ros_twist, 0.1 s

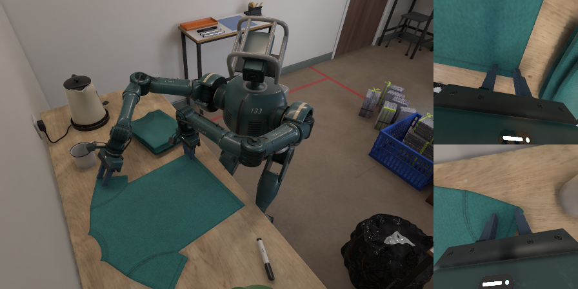R 633 -326 904, 53 -17 -83, -30 -95 0, 36. L 325 -136 900, 0 0 -100, -30 -95 0, 34. Base. Camera 999 464 1767, -61 -42 -67, -56 83 0

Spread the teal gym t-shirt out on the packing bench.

right_twist: {linear: {x: 0.000, y: 0.000, z: 0.000}, angular: {x: 0.00, y: 0.00, z: 0.00}}
right_gripper: {position: 0.036}
left_twist: {linear: {x: -0.012, y: -0.001, z: -0.012}, angular: {x: 0.00, y: 0.00, z: 0.00}}
left_gripper: {position: 0.034}
cmd_vel: {linear: {x: 0.000, y: 0.000}, angular: {z: 0.00}}
